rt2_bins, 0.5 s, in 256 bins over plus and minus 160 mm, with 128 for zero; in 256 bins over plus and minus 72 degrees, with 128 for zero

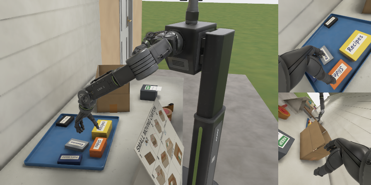R 558 -231 246, 14 35 -93, -11 94 33, 70, tips 13 -2 104, 17 80 105, 4 81 105, -10 82 102, -23 82 89. L 269 535 126, -29 -23 -93, -91 -25 34, 75, tips 13 5 104, 18 -83 105, 3 -83 105, -11 -84 102, -23 -82 89. Base. Camera -515 1209 746, 55 -74 -40, -80 -60 1

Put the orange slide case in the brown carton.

0 128 128 128 128 128 128 34 128 128 128 128 128 128 128 128 128 128 128 128 128 128 128 119 130 111 127 128 135 17 128 128 128 128 128 128 128 128 128 128 128 128 128 128 128 128 128 128
